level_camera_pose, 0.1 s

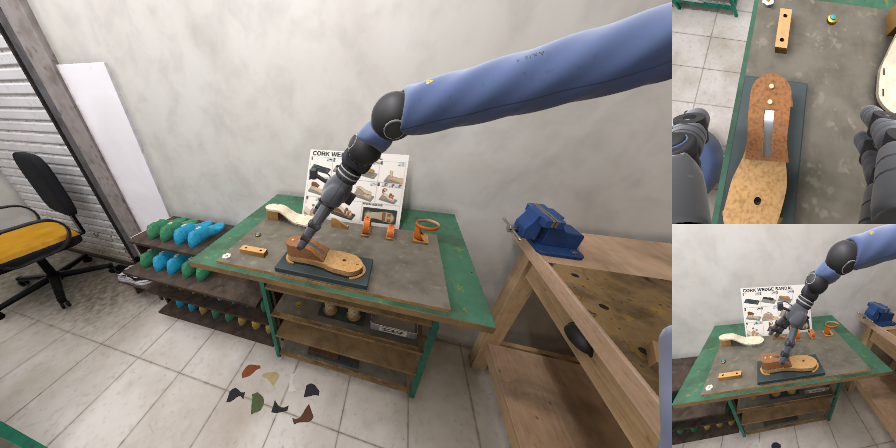R -68 332 566, -52 85 11, 21 0 98, 152, tips 0 -90 178, 15 89 179, -15 89 178. Base. Head -9 30. Camera 474, 0 50 87, 100 0 0
R483583391448585511521500598152t500500500i500500500m500500500 B500500500 E500500

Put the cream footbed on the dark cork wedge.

Rt500497499i500501500m500501500 E501501
